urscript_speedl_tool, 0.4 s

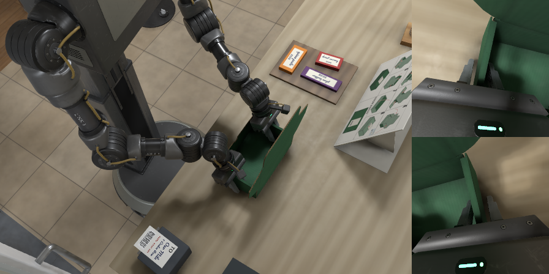R 10 1238 485, 33 92 -23, -58 0 -81, 30. L 142 1238 672, 35 91 -24, -58 0 -82, 30. Base. Camera 1265, -7 88 48, 100 8 0

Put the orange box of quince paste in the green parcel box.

speedl(in_tool([0.066, 0.021, -0.173, 0.02, 0.18, -0.02]), a=5) # right
rq_move(106) # right
speedl(in_tool([0.074, -0.015, -0.168, 0.01, 0.04, 0.01]), a=5) # left
rq_move(185) # left
set_base([0.000, 0.000, 0.002])
